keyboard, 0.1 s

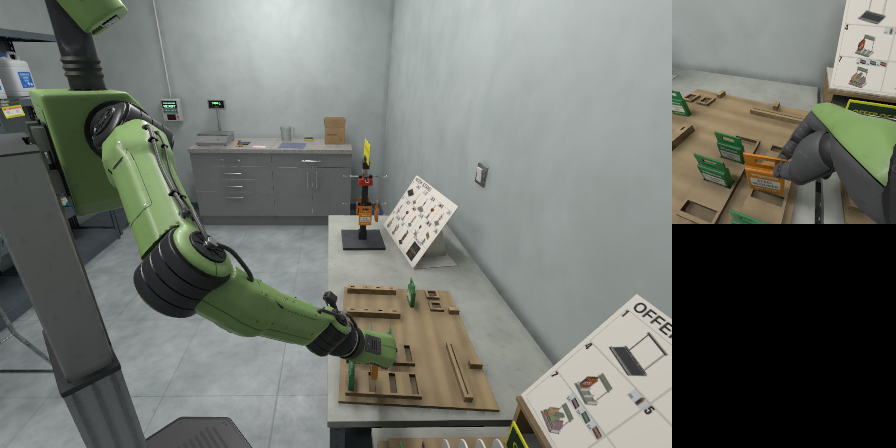R 97 594 579, 3 87 49, 100 0 -6, 0, tips 15 42 125, 17 55 126, 7 45 64, -10 42 57. Base. Camera 1579, 0 42 91, 100 -1 0

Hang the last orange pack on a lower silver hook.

> d9 r9 w3 q1 l1
